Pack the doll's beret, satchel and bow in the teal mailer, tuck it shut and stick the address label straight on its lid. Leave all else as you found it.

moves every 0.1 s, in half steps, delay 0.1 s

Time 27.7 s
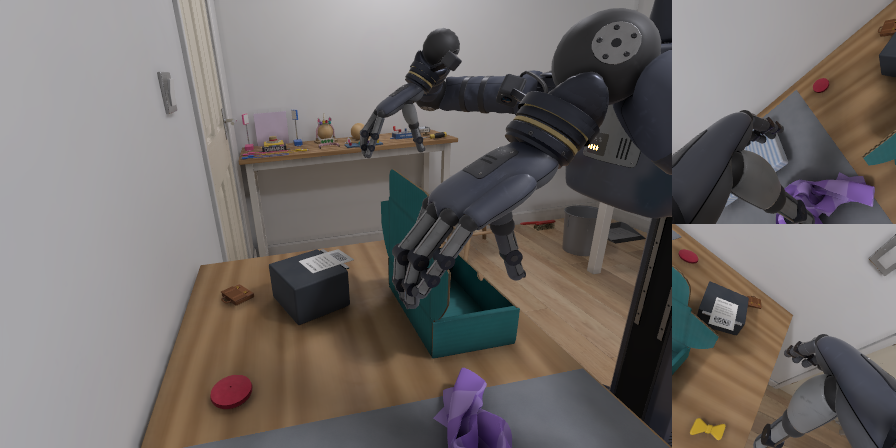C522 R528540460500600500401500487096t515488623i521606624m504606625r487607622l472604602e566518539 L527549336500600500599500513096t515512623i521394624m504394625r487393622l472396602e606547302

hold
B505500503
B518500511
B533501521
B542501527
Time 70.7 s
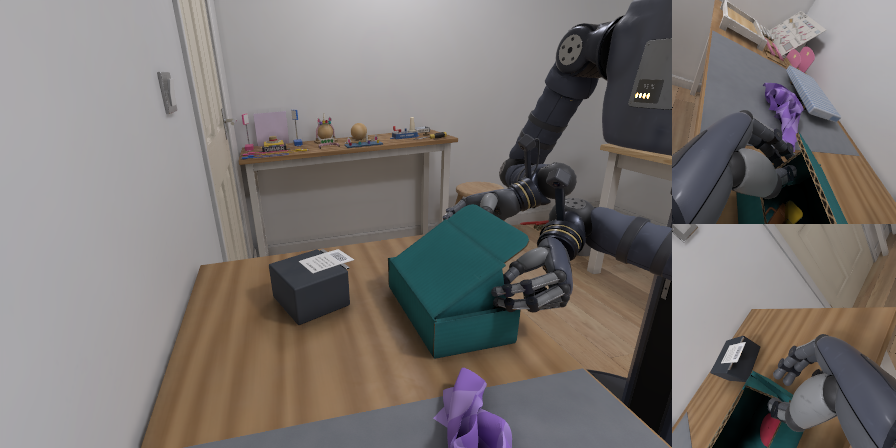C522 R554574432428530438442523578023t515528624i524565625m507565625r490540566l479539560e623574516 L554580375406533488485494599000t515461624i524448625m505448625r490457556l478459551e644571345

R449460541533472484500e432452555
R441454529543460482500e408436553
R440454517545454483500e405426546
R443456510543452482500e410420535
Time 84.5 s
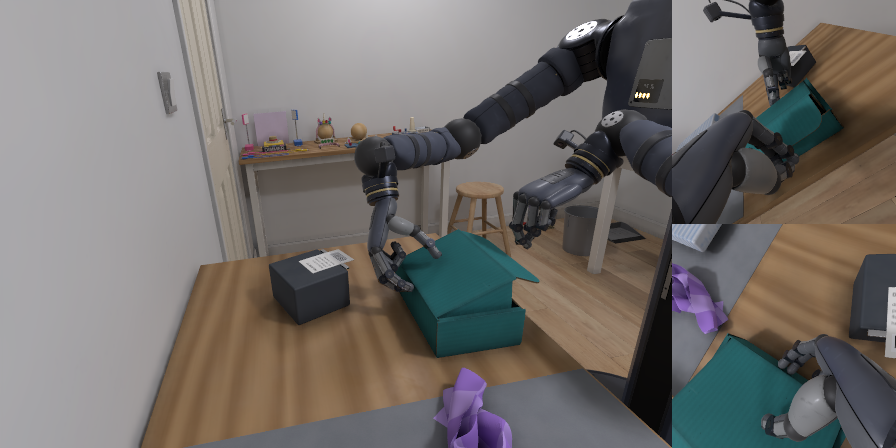C522 R529581399570562465428558462060t515509624i523584626m506584626r490540566l478539560e571542483 L578574407484599498598516514000t516455622i525449626m505451624r490458560l479460554e617544332

hold
L498518499499500508500
L495534498497500516500e511508496
L493536497496500518500
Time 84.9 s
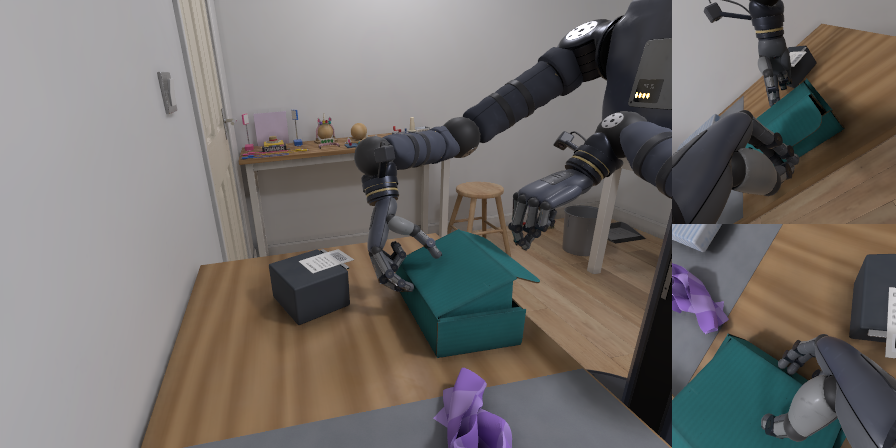C522 R530581399570562465428558462060t515509624i523584626m506584626r490540566l478539560e570541483 L578575407482598497597518514000t515456622i525449626m504449625r490458560l479460555e618545331

L488530497497500516500m501500500
L484522497498500514500t501500500
L479512497500500511500
L479502497499500506500
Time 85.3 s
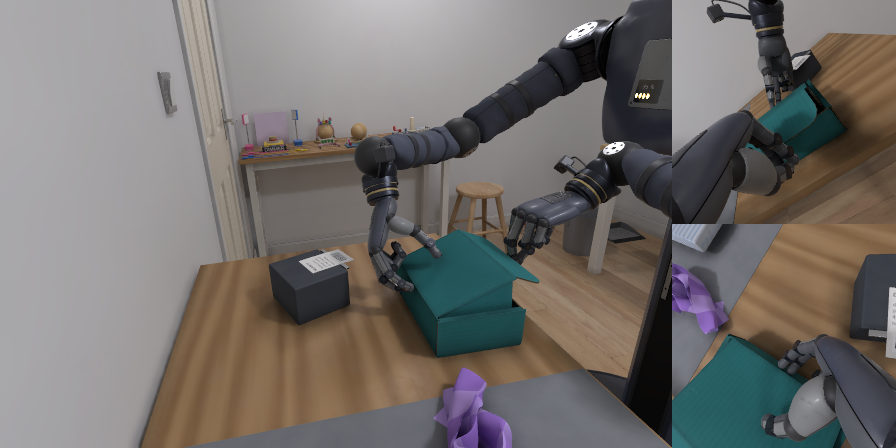C522 R530581399570562465428558462060t515509624i523584626m506584626r490540566l478539560e570541483 L575582406470595495594531513000t515456622i525449626m505449625r490458560l479460555e620546331

L477496497500500504500
L477494498500500509500
L478496499498500514500m500500501
L479502502496500520500e496500505
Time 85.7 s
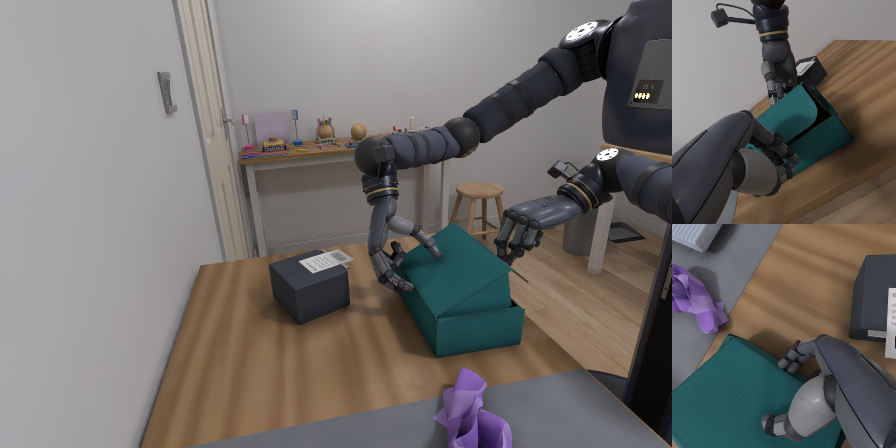C522 R529581399570562465428558462061t515509624i523584626m506585625r490540566l478539560e570541483 L570582406465593495592536513000t515456623i525449626m505450624r490458560l479460555e620546330

L481506503496500524500m500499500e499504508
L483504503498500525500e501508507
Rm500498499 L482500501498500523500m500499500
L481498498498500519500
